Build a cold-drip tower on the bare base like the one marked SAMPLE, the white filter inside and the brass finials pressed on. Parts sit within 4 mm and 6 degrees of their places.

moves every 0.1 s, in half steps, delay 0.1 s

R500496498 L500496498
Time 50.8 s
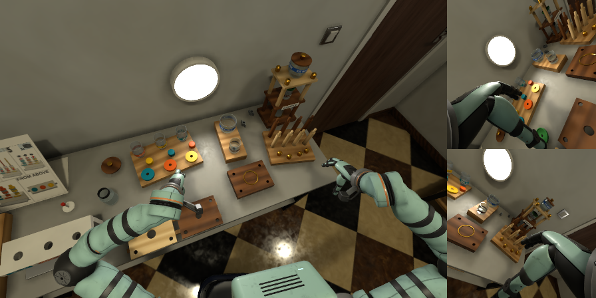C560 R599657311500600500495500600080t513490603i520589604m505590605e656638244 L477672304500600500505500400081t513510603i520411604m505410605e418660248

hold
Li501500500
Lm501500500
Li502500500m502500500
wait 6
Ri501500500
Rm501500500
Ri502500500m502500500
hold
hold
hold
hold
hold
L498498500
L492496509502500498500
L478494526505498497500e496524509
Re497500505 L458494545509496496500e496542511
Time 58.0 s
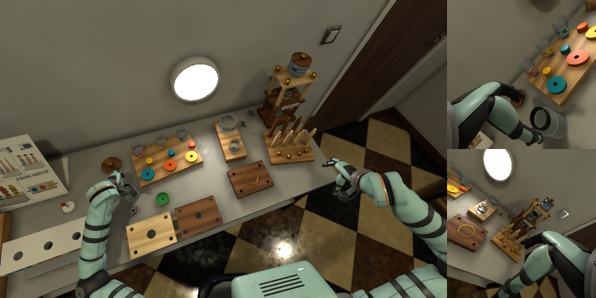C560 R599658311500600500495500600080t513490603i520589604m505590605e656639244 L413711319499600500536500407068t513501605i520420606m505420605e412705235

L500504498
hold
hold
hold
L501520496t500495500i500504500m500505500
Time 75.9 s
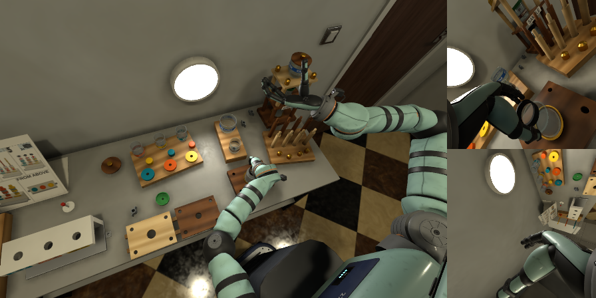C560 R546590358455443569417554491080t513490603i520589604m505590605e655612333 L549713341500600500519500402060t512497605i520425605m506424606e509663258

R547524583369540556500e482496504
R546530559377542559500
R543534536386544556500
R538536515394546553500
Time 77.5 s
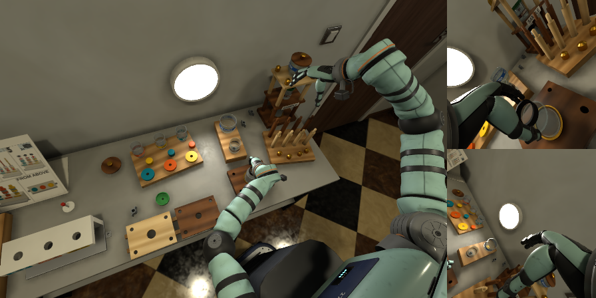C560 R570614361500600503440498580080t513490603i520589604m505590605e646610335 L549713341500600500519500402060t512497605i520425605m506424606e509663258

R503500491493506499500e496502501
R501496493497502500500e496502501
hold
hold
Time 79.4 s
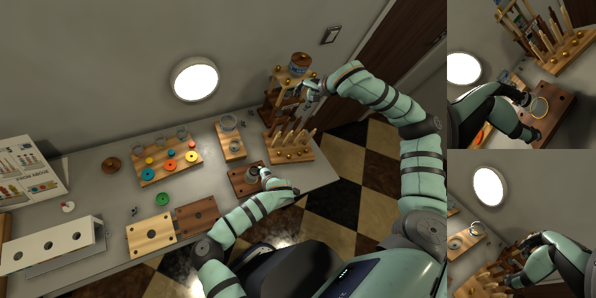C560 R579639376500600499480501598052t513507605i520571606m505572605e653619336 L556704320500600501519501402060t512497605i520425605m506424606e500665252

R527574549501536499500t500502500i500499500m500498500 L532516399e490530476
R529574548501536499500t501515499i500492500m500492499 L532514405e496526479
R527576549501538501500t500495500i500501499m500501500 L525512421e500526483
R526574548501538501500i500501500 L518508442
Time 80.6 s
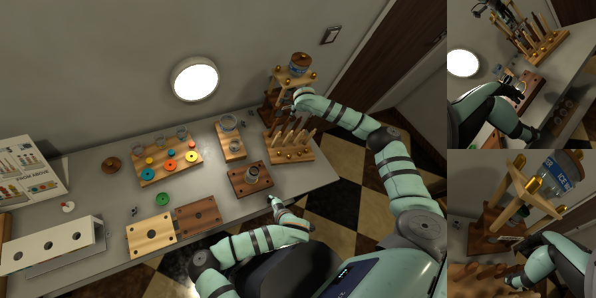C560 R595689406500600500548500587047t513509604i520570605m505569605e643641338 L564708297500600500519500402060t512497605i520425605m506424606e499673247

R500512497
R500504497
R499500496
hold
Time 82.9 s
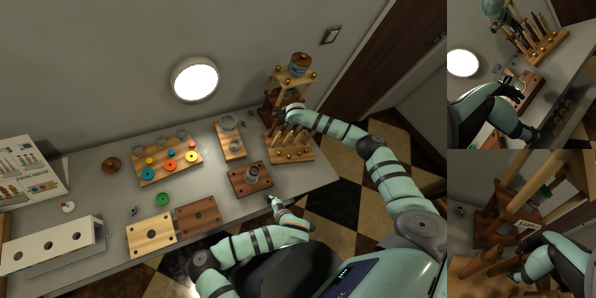C560 R595709406500600499549500587024t513520605i520556605m505558605e639650337 L564708296500600500519500402060t512497605i520425605m506424606e499673247

Rt500504500i500495500m500496500
Rt500504500i500495500m500496500
Rt500504500i500495500m500496500
R500494497t500499500i500500499m500496500
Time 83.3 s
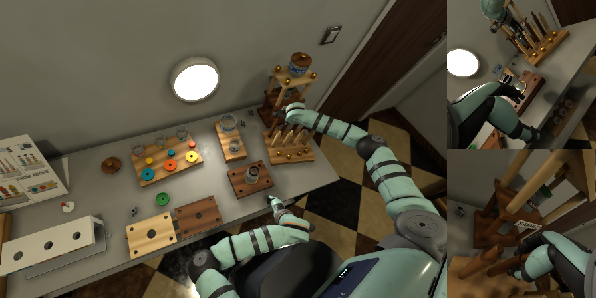C560 R595709406500600499549500587017t513523605i520552606m505554605e640650337 L564708296500600500519500402060t512497605i520425605m506424606e499673247

Rt500503499i500498499m500499500
Rt501510497i499495498m500498498
Rt501517495i499493498m500496498
R500496497t501513497i499494499m500496498
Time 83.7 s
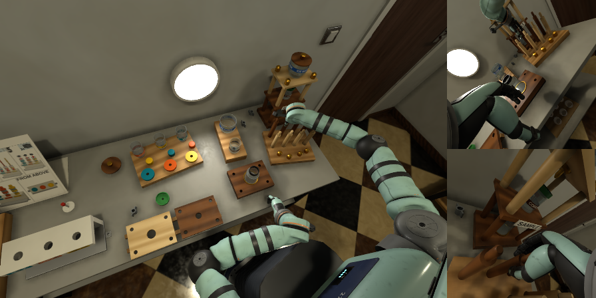C560 R595708406500600499549500587015t513524604i520551605m505553605e640650337 L564708296500600500519500402060t512497605i520425605m506424606e499673247

hold
Rm500495498
Ri499493498
Rt501512497m500494498
hold
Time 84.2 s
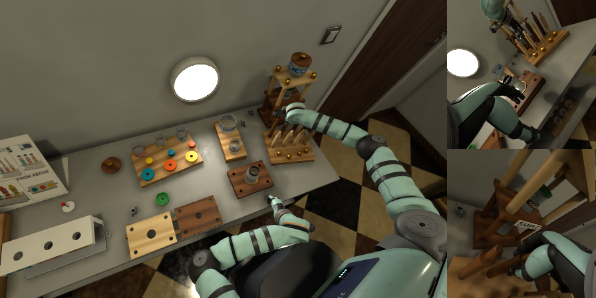C560 R595709406500600499549500587015t513525604i521551606m505554605e639650337 L564708296500600500519500402060t512497605i520425605m506424606e499673247

hold
R500472497i498494498
R500448497t501510497m500495498
R500428497t501509497i498495498m500496498
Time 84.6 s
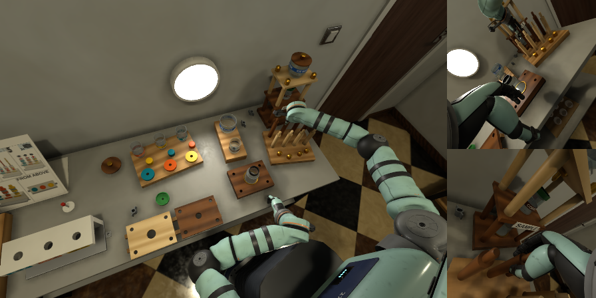C560 R595703406500600500549500587015t513525605i520551606m506554605e641648337 L564708297500600500519500402060t512497605i520425605m506424606e499673247

R500416494t501508497
R500400494
R499392496t502513496i499493498m499494498
R497390494500498500500t502516495m499493497
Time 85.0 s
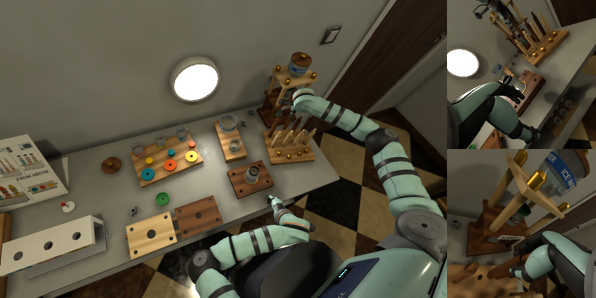C560 R595680406500600500548500588015t513524604i520551605m505553605e643639338 L564708296500600500519500402060t512497605i520425605m506424606e499673247

R493390487500494500500i499492497
R484398473500484500500
R476412462500474500500
R470442454500468500500
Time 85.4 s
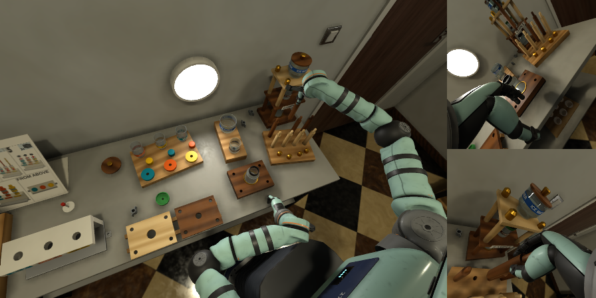C560 R592662401500600500538500593014t513525604i520550605m505553604e645630338 L564708296500600500519500402060t512497605i520425605m506424606e499673247

R466470447500464500500
R466486447500462500500
R464496448500462500500
R464498445499464499500
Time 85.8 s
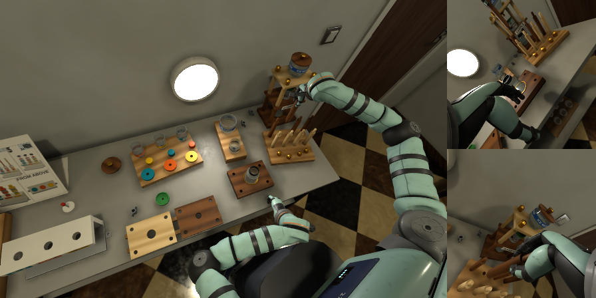C560 R583658389500600501507499600014t513525604i521550605m505553604e649629337 L564708296500600500519500402060t512497605i520425605m506424606e499673247

R464498445499464499500
R463498447499462501500
R466498447499462501500
R466496447500462500500
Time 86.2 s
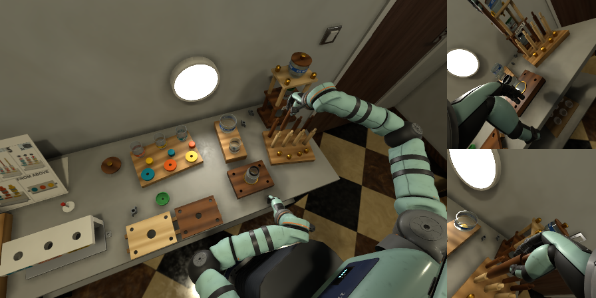C560 R576658379500600500482500598014t513525604i521550605m505553604e651631337 L564708296500600500519500402060t512497605i520425605m506424606e499673247

R466498447500464500500
R464498448499464501500
R464500448499462501500
R464514445500462500500
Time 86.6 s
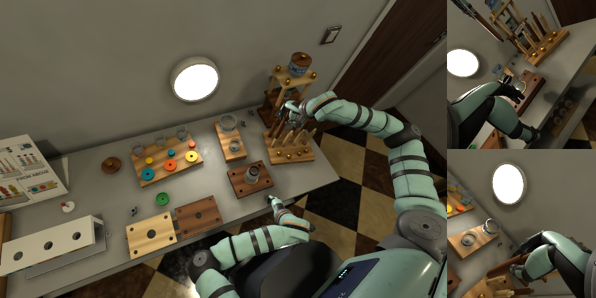C560 R569659368500600501455500589014t513525604i521550605m505553604e651633337 L564708296500600500519500402060t512497605i520425605m506424606e499673247

R466532447500464500500
R473562459500472500500
R480588469500480500500
R489600480499488501500
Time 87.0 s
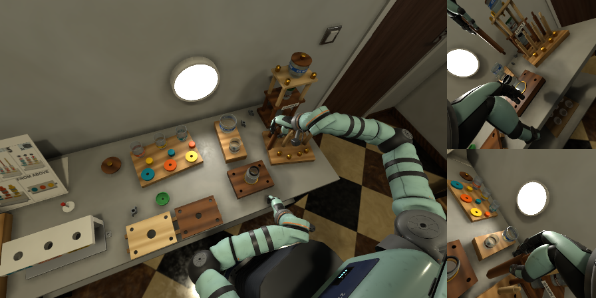C560 R562675358500600501435500576014t513525604i521550605m505553604e651642336 L564708296500600500519500402060t512497605i520425605m506424606e499673247

R496600490
R499590496500498500500
R500576497
R500550497
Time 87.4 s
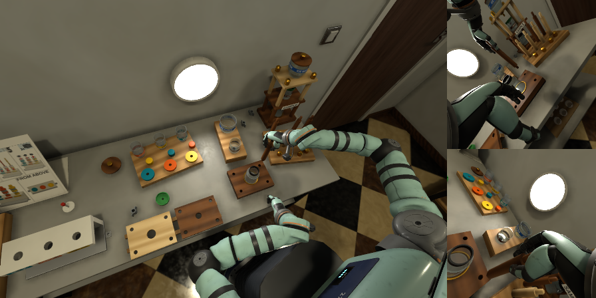C560 R562695358500600500434500575014t513525604i521550605m505553604e651653334 L564708296500600500519500402060t512497605i520425605m506424606e499673247

R500528497
R500514497
R500506497
hold
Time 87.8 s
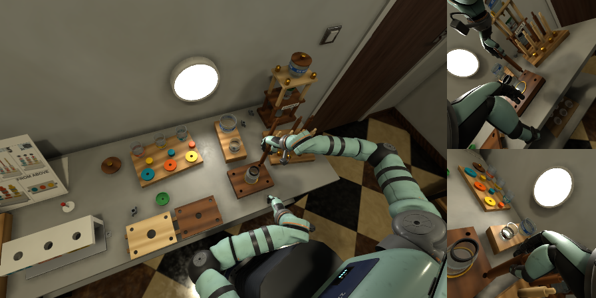C560 R562698358500600500434500575014t513525604i521550605m505553604e652656333 L564708296500600500519500402060t512497605i520425605m506424606e499673247

hold
hold
R497506497
R496518496
R497518494
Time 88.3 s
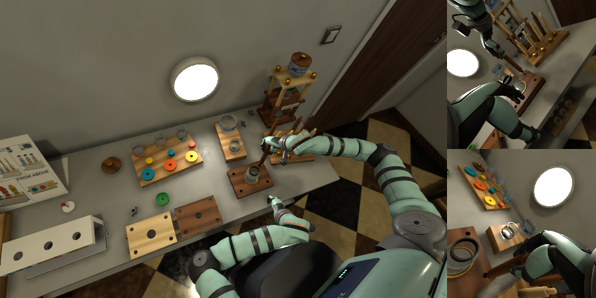C560 R561700358500600500434500575014t513525604i521550605m505553604e651658332 L564708296500600500519500402060t512497605i520425605m506424606e499673247

R499514496
R500514497
R500514497
R501512496
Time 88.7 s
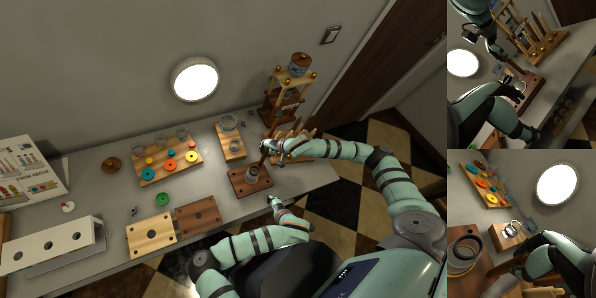C560 R561704358500600500434500575014t513525604i521550605m505553604e651660331 L564708296500600500519500402060t512497605i520425605m506424606e499673247

R501510496
R500506497
R500502497
hold
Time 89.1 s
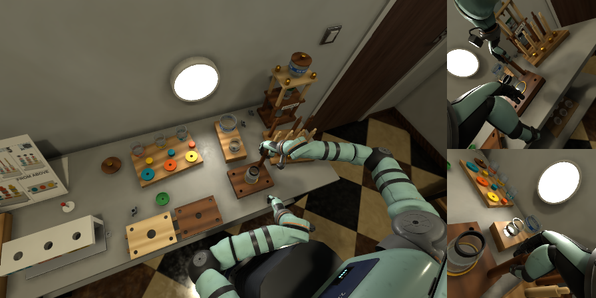C560 R561707358500600500434500575014t513525604i521550605m505553604e651661331 L564708296500600500519500402060t512497605i520425605m506424606e499673247

R499498496
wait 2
Rt500511497i498495498m500495498
Rt500504499i499498499m500498499
Rt500499500i500501500m500501500
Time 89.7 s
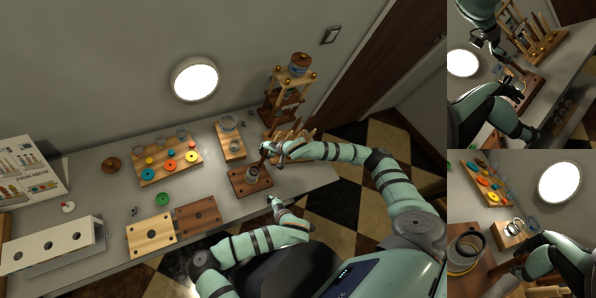C560 R561707358500600500434500575014t513525604i520550605m505553604e651661331 L564708296500600500519500402060t512497605i520425605m506424606e499673247

Rt500499500i501501500m500501500
Rt500498500i501502500m500502500
Rt500498500i500503500m500502500
Rt500494500i500508500m500506500
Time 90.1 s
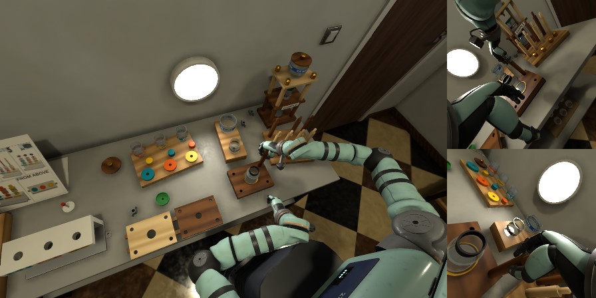C560 R561707358500600500434500575019t513522604i521552605m505556605e651661331 L564708296500600500519500402060t512497605i520425605m506424606e499673247

Rt500491500i500512500m500509500
Rt500493500
Ri499507500
Rm501502500
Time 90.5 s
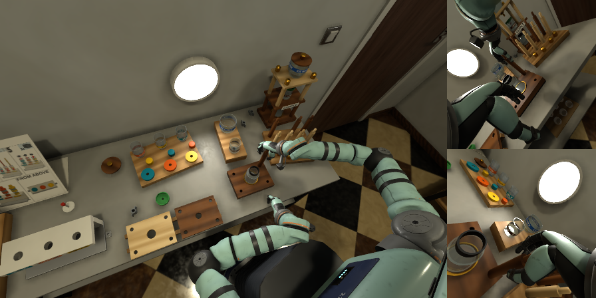C560 R561707358500600500434500575035t513515604i521563605m505564605e651661331 L564708296500600500519500402060t512497605i520425605m506424606e499673247

Rm501501501
hold
hold
R500470497t500495500i500505500m500505500
R500440497
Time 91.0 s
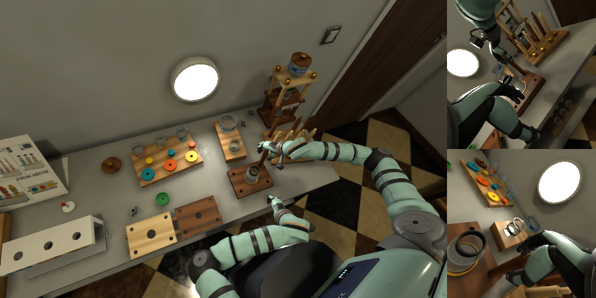C560 R561706358500600500434500575038t513514604i520565605m506565605e651660331 L564708296500600500519500402060t512497605i520425605m506424606e499673247

R500422497
R501414504
R513424530500494500500
R525442558500486500500
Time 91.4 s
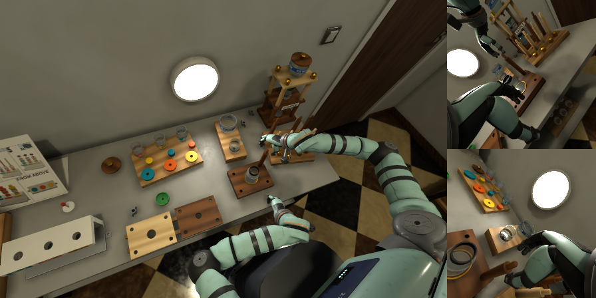C560 R563688361500600501433499574047t513510604i520569605m505570605e652651334 L564708296500600500519500402060t512497605i520425605m506424606e499673247

R533466580500482500500
R538484593500480500500
R540492596500480500500
R540492596500478500500
